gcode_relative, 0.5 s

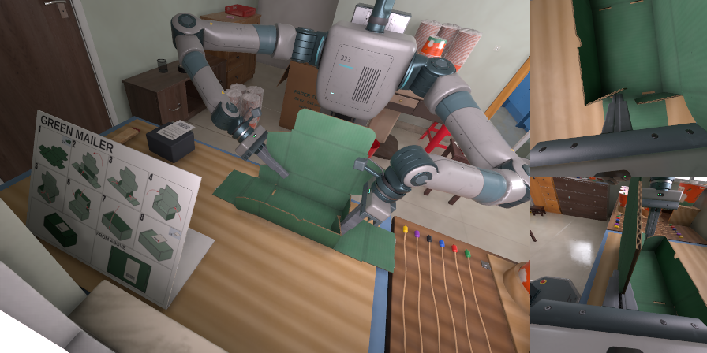R 517 -95 74, 1 87 -50, 100 0 0, 3. L 623 122 46, 7 -26 -96, -100 -2 -7, 0. Base. Camera 1110 28 585, -71 -22 -67, -40 91 13

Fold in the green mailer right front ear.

T1 G91 G1 X0.2 Y-0.3 Z-0.2 A0.0 B0.0 C0.0 S0.6
T2 G91 G1 X15.2 Y-25.7 Z-0.5 A0.0 B-0.3 C0.3 S0.4
